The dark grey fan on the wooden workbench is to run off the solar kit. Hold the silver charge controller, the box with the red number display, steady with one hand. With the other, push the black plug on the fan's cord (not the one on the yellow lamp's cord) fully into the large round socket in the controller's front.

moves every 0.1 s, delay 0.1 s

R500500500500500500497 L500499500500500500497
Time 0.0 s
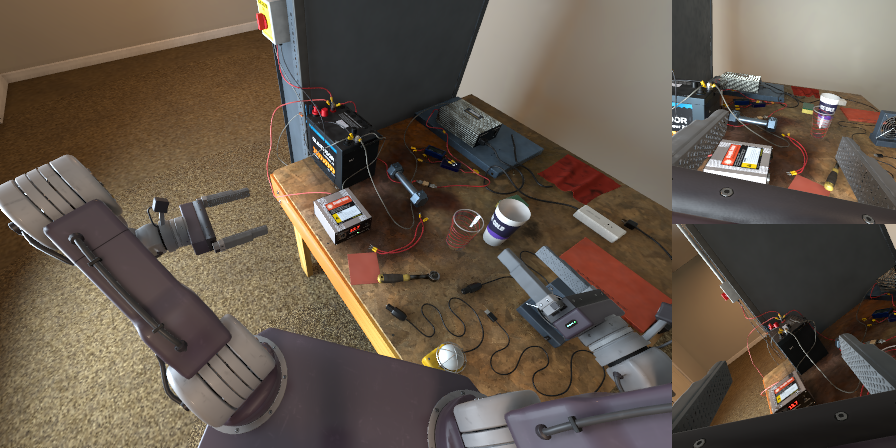C552 R589617325466509594589537529110e594550258 L454631362586514549548508413110e418566310

R501504502500498498500 L503501503500500501500
R502510505499494495494 L506503508499500502492
R504516508499491492500 L511507514498500503500
R506522511499488489494 L514509519497500504495
R507525512499486487500 L516511521496499505500
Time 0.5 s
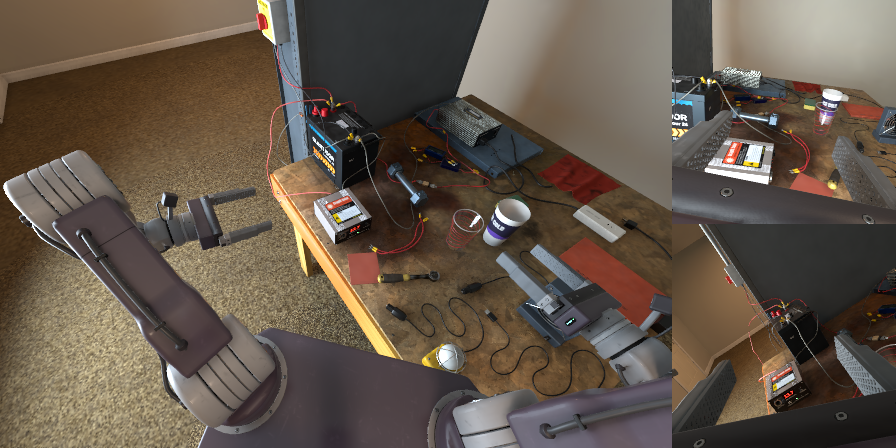C552 R590622327458513590588529537095e597552260 L457634367586517548547508412097e420566312

R507525512498486487495 L516511520496499505496
R507525511498486487500 L516510519497499505500
R506525510498486487494 L515511520497499505495
R506525509498487487500 L515511520497499505500
R506525509499487487494 L515511519496500505495
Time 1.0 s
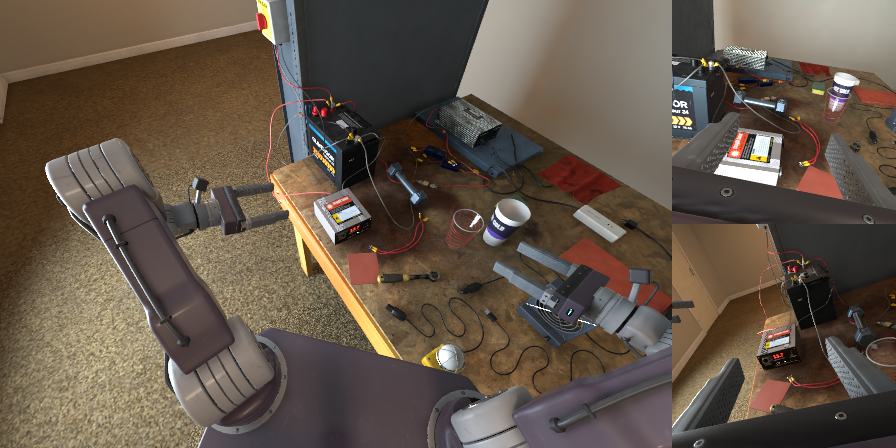C553 R593635333440527575580511560084e603561269 L465640378584528547547507412088e427566318

R507526509499486486500 L514511519496500505500
R507526509498486486495 L514512519497499505495
R507526509498486487500 L515512519497499505500
R506526509499487487494 L515512519497499505495
R506526508499487487500 L514513519497499505500
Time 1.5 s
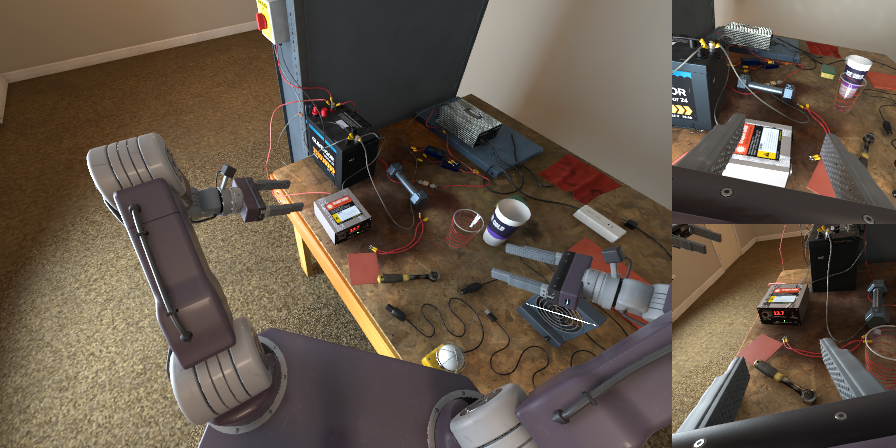C553 R596649338431544557562495578067e607570279 L474646388581538545547505412073e434567324

R507526508499486486494 L513513519497499505495
R507526507498486486500 L513513518497499505500
R507527507498486487495 L513514518497499505495
R507527507499486487500 L513515518497499505500
R507527507499486487496 L513515518497499505497
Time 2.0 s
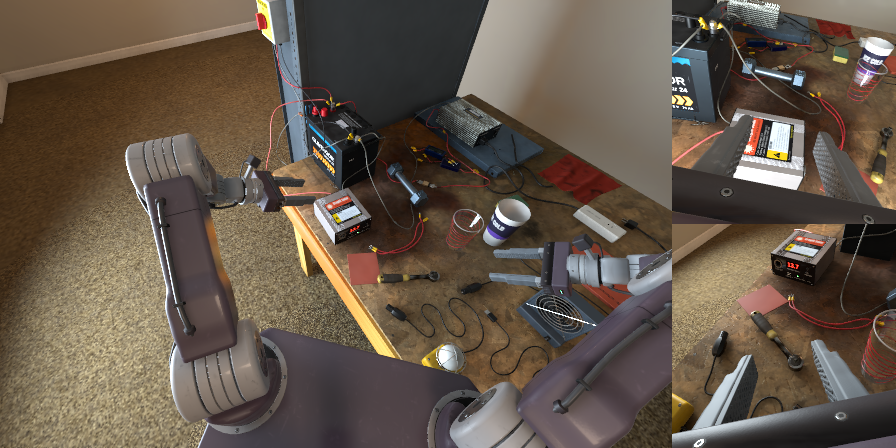C553 R600664343431562537537486592056e607580288 L481654398577548543547504412063e441571330

R507527507499487486500 L512515518497499505500
R507528506499487486500 L512516517497500505500
R507527505499486486500 L511517516497500505500
R507527505499486487500 L511518516497499505500
R507528505499486487500 L510519516497499505500
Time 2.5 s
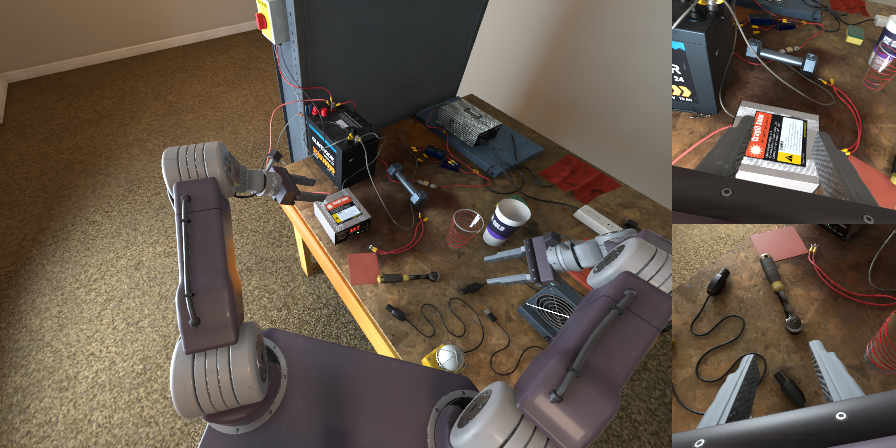C553 R604679346440578519508482598052e605590296 L488663408572557539547502412060e447578336

R506528505498486486500 L510520515497499505500
R506528505498486486500 L509521514497499505500
R506528504499486486500 L507522513497499505500
R506526502499487488500 L505522511497499504500
R505523502499488489500 L503520508498499504500
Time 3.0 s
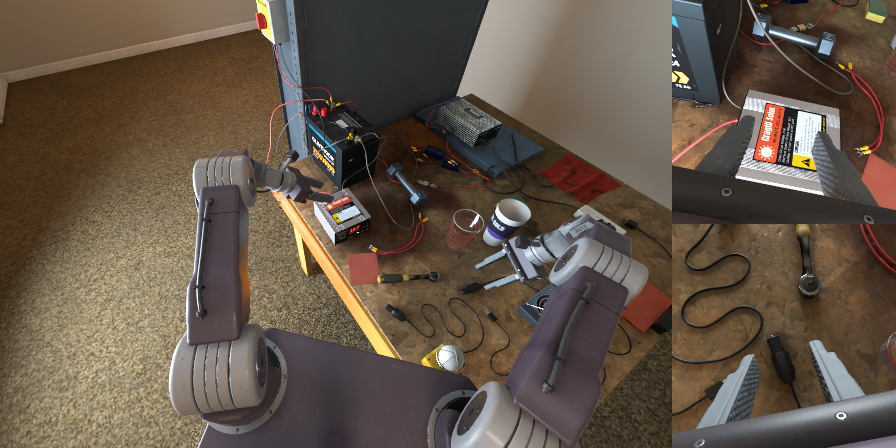C553 R607694349457590503478486597052e600601303 L493674416566566536547501412060e453589340

R504518501499490491500 L502517505498500503500
R503513501500493493500 L501512503499500503500
R501507500500496495500 L500507501
R500502499
hold
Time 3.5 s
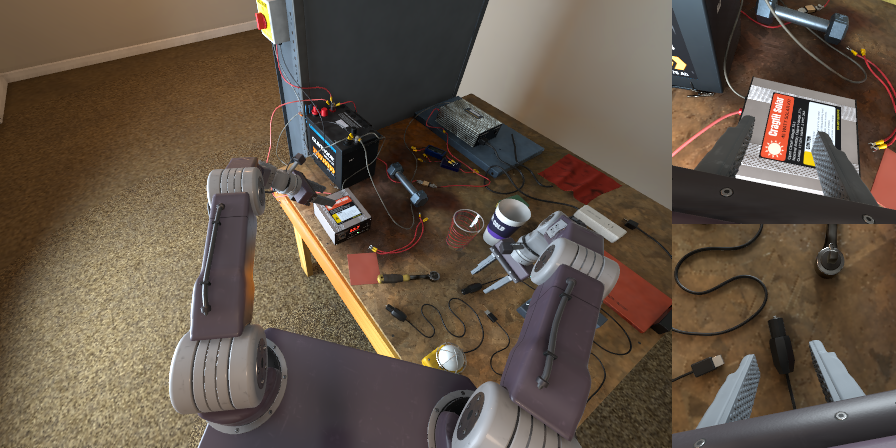C553 R609702350469595497464492593052e597606307 L494682418563569534547500412060e455597342

hold
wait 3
R499499498 L499498498
R499498497
R499498498
hold
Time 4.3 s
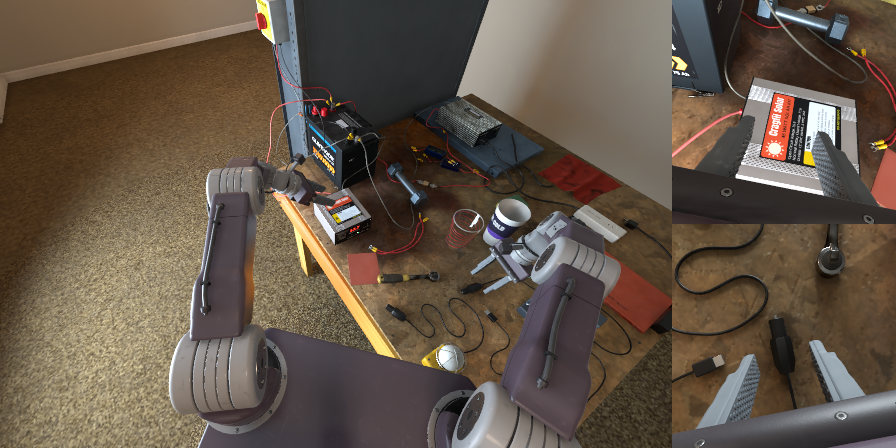C553 R609702349469595497464492593052e596605307 L494681418563569535548501412060e455597342

hold
R498506498 L503507499
R498513498 L507515500499500500500
R497518499 L509520502
R497519499501501500500 L509521503
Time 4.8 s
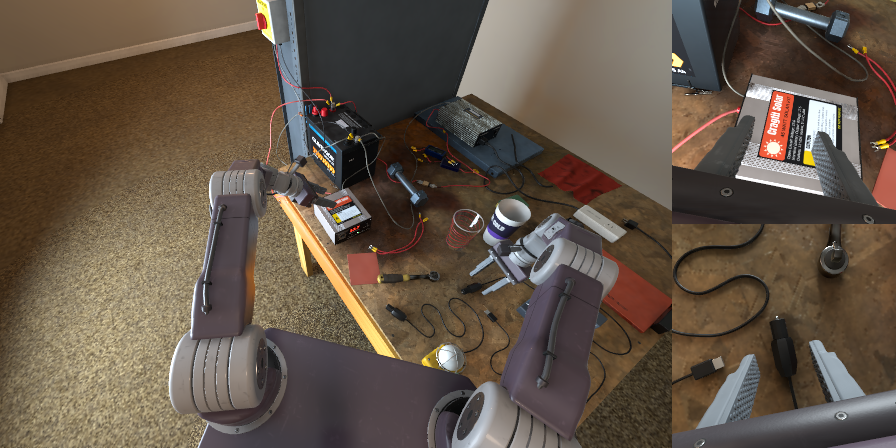C553 R609704349469595497464492593052e597607307 L495684418563570534547500412060e456600343

R497517499 L507518503
R497513498 L505514503
R498508499500500500500 L503509501
R499503499 L502504500
hold
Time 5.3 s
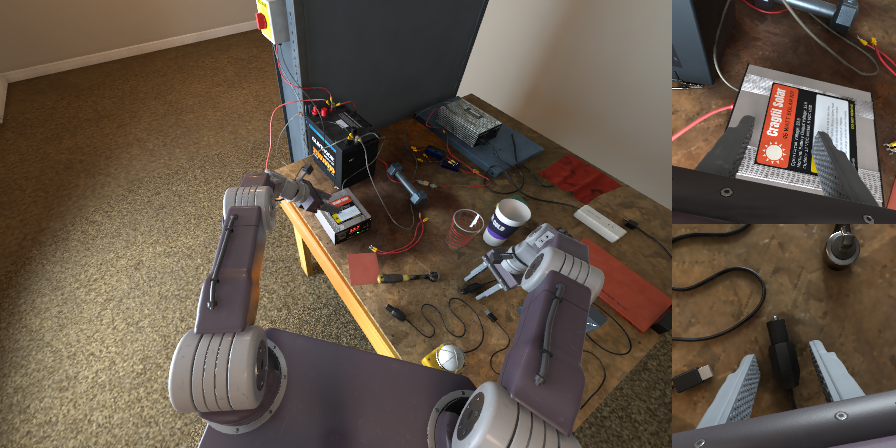C553 R608712349469595497465491593052e596614307 L499694420563570534547499412060e458610344

hold
hold
R499499499500500500460
R499499499500500500460
R500499499500500500460
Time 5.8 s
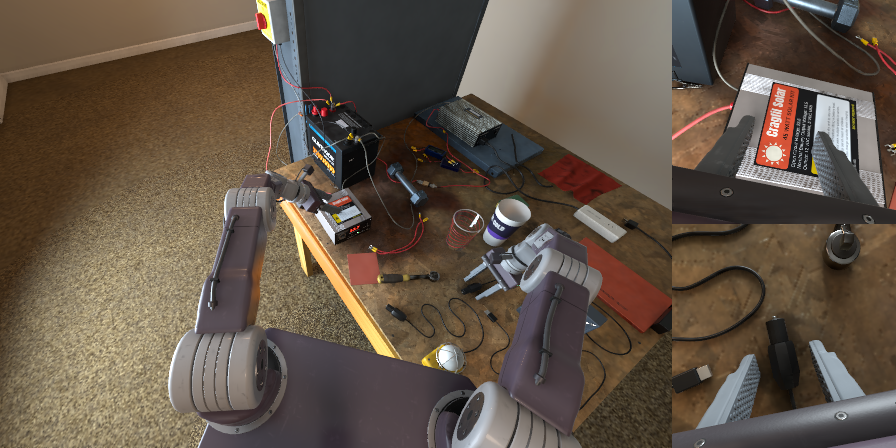C553 R608713349469595497465491593037e596614307 L499694420563570534548500412060e458611344

R500499499500500500475
hold
R499499499
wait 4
L500501499
L500504499
